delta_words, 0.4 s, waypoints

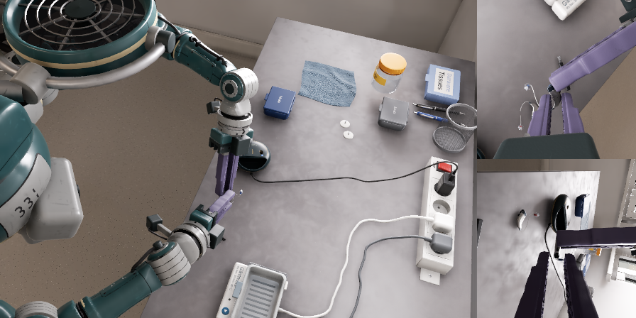R 8 822 513, 43 41 81, 20 -91 36, 17. L 0 821 544, -11 90 -43, -80 -33 -50, 11. Camera 909, 3 80 60, 100 -4 0

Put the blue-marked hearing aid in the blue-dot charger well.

R right 5 down 4 away 8 cw 1 tipright 1 L right 0 tipaway 0 close 2
